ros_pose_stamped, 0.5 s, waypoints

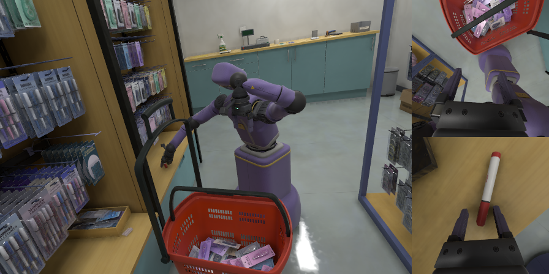R 415 -517 404, 15 -56 -81, -99 -7 -14, 46. L 361 235 828, 0 0 -100, 0 -100 0, 68. Camera 943 846 1169, -51 -77 -39, -79 60 -15
right_pose: {position: {x: 0.4151, y: -0.5174, z: 0.4038}, orientation: {x: 0.682, y: -0.664, z: 0.263, w: 0.157}}
right_gripper: {position: 0.0462}
left_pose: {position: {x: 0.3605, y: 0.2350, z: 0.8277}, orientation: {x: -1.000, y: -0.001, z: 0.000, w: 0.002}}
left_gripper: {position: 0.0680}

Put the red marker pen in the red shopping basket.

right_pose: {position: {x: 0.4152, y: -0.5178, z: 0.3991}, orientation: {x: 0.682, y: -0.664, z: 0.264, w: 0.157}}
right_gripper: {position: 0.0063}
left_pose: {position: {x: 0.3607, y: 0.2349, z: 0.8275}, orientation: {x: -1.000, y: -0.001, z: 0.000, w: 0.002}}
